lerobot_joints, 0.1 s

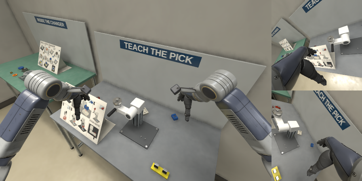R joints 44 67 -59 106 45 -98 40, 519 -196 401, 0 0 -100, 100 0 0, 96, tips 15 -12 123, 21 106 124, 4 106 125, -13 107 122, -28 104 102. L joints 52 62 -55 106 45 -97 29, 514 257 395, 0 0 -100, -100 0 0, 96, tips 15 12 123, 21 -106 124, 4 -106 125, -13 -107 122, -28 -104 102. Torso joints 681. Base. Head 2 38. Camera 118 5 814, 78 2 -62, 3 -100 0
{"right_j1.pos": 44.2, "right_j2.pos": 66.7, "right_j3.pos": -58.8, "right_j4.pos": 106.4, "right_j5.pos": 44.9, "right_j6.pos": -97.9, "right_j7.pos": 39.7, "right_grip.pos": 100, "right_thumb_x.pos": 14.9, "right_thumb_y.pos": -12.0, "right_thumb_z.pos": 123.1, "right_index_x.pos": 21.1, "right_index_y.pos": 105.6, "right_index_z.pos": 124.2, "right_middle_x.pos": 3.9, "right_middle_y.pos": 106.3, "right_middle_z.pos": 125.3, "right_ring_x.pos": -12.6, "right_ring_y.pos": 106.7, "right_ring_z.pos": 121.6, "right_little_x.pos": -28.2, "right_little_y.pos": 104.4, "right_little_z.pos": 102.2, "left_j1.pos": 51.9, "left_j2.pos": 62.1, "left_j3.pos": -54.7, "left_j4.pos": 106.3, "left_j5.pos": 45.5, "left_j6.pos": -97.0, "left_j7.pos": 28.6, "left_grip.pos": 100, "left_thumb_x.pos": 15.1, "left_thumb_y.pos": 12.0, "left_thumb_z.pos": 123.1, "left_index_x.pos": 21.1, "left_index_y.pos": -105.7, "left_index_z.pos": 124.2, "left_middle_x.pos": 4.0, "left_middle_y.pos": -106.2, "left_middle_z.pos": 125.3, "left_ring_x.pos": -12.5, "left_ring_y.pos": -106.9, "left_ring_z.pos": 121.5, "left_little_x.pos": -28.1, "left_little_y.pos": -104.4, "left_little_z.pos": 102.2, "t1.pos": 680.9, "forward.pos": 0.0, "left.pos": 0.0, "turn_left.pos": 0.0, "pan.pos": 1.8, "tilt.pos": 38.5}

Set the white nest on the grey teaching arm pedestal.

{"right_j1.pos": 44.2, "right_j2.pos": 66.7, "right_j3.pos": -58.8, "right_j4.pos": 106.5, "right_j5.pos": 45.0, "right_j6.pos": -98.0, "right_j7.pos": 39.7, "right_grip.pos": 100, "right_thumb_x.pos": 14.9, "right_thumb_y.pos": -12.0, "right_thumb_z.pos": 123.1, "right_index_x.pos": 21.1, "right_index_y.pos": 105.6, "right_index_z.pos": 124.3, "right_middle_x.pos": 3.9, "right_middle_y.pos": 106.3, "right_middle_z.pos": 125.3, "right_ring_x.pos": -12.6, "right_ring_y.pos": 106.7, "right_ring_z.pos": 121.6, "right_little_x.pos": -28.2, "right_little_y.pos": 104.3, "right_little_z.pos": 102.2, "left_j1.pos": 51.9, "left_j2.pos": 62.1, "left_j3.pos": -54.6, "left_j4.pos": 106.4, "left_j5.pos": 45.5, "left_j6.pos": -97.1, "left_j7.pos": 28.6, "left_grip.pos": 100, "left_thumb_x.pos": 15.1, "left_thumb_y.pos": 12.0, "left_thumb_z.pos": 123.1, "left_index_x.pos": 21.1, "left_index_y.pos": -105.7, "left_index_z.pos": 124.2, "left_middle_x.pos": 4.0, "left_middle_y.pos": -106.2, "left_middle_z.pos": 125.3, "left_ring_x.pos": -12.5, "left_ring_y.pos": -106.9, "left_ring_z.pos": 121.5, "left_little_x.pos": -28.1, "left_little_y.pos": -104.4, "left_little_z.pos": 102.2, "t1.pos": 680.9, "forward.pos": 39.7, "left.pos": 27.1, "turn_left.pos": -2.0, "pan.pos": 1.8, "tilt.pos": 38.5}
